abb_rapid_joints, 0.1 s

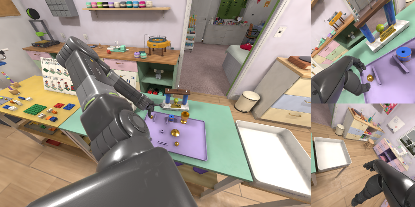R joints 97 50 -63 113 -106 100 -124, 455 -209 381, 0 0 -100, 100 0 0, 96, tips 15 -12 123, 21 106 124, 4 106 125, -13 107 122, -28 104 102. L joints 39 113 -89 127 19 -46 118, 203 557 54, 0 0 -100, -57 -83 0, 41, tips 15 -19 124, 24 -75 125, 6 -75 125, -10 -40 66, -21 -39 60. Torso joints 335. Base. Head 66 42. Camera 31 78 613, 29 67 -68, 91 -41 -1
T_ROB_R: MoveAbsJ [97.4,50.3,-62.6,112.8,-106.5,99.9,-123.5], vmax, fine, tool0;
T_ROB_R: g_MoveTo 96.0;
T_ROB_R: Set_thumb [15.0,-12.0,123.1];
T_ROB_R: Set_index [21.1,105.6,124.2];
T_ROB_R: Set_middle [4.0,106.3,125.3];
T_ROB_R: Set_ring [-12.5,106.7,121.6];
T_ROB_R: Set_little [-28.1,104.4,102.2];
T_ROB_L: MoveAbsJ [38.8,113.2,-89.3,127.1,19.1,-46.2,118.3], vmax, fine, tool0;
T_ROB_L: g_MoveTo 41.5;
T_ROB_L: Set_thumb [15.1,-18.6,124.4];
T_ROB_L: Set_index [23.9,-75.1,125.3];
T_ROB_L: Set_middle [6.5,-75.2,125.3];
T_ROB_L: Set_ring [-9.9,-40.3,65.8];
T_ROB_L: Set_little [-21.4,-39.5,59.5];
Set_torso [334.9];
Set_base [0.0,0.0,0.0];
Set_head [65.7,42.3];

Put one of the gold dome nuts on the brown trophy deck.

T_ROB_R: Set_thumb [14.9,-12.0,123.1];
T_ROB_L: MoveAbsJ [38.8,112.8,-89.5,126.8,18.7,-46.4,118.5], vmax, fine, tool0;
T_ROB_L: g_MoveTo 41.7;
T_ROB_L: Set_thumb [15.2,-18.5,124.4];
T_ROB_L: Set_index [23.9,-74.7,125.4];
T_ROB_L: Set_middle [6.5,-75.2,125.1];
T_ROB_L: Set_ring [-9.2,-40.3,65.9];
T_ROB_L: Set_little [-21.1,-39.4,60.0];
Set_base [0.1,-0.1,0.0];
